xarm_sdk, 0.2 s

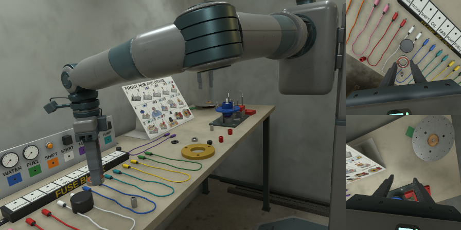R 631 -310 184, 0 0 -100, -50 -86 0, 69. L 453 691 102, 0 1 -100, 71 -70 0, 45. Base. Camera -68 1048 394, 57 -79 -24, -82 -56 -9
right.set_servo_cartesian([631.2, -309.5, 184.4, 179.7, 0.0, -30.2])
right.set_gripper_position(456)
left.set_servo_cartesian([453.1, 691.2, 102.5, -179.7, -0.4, 45.2])
left.set_gripper_position(296)
base.move(0.0, 0.0, 0.0)

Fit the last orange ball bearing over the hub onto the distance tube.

right.set_servo_cartesian([630.7, -309.6, 184.7, 179.8, -0.1, -30.2])
left.set_servo_cartesian([465.4, 623.5, 108.0, -180.1, 0.0, 45.1])
left.set_gripper_position(230)
base.move(-0.2, -0.2, 0.0)
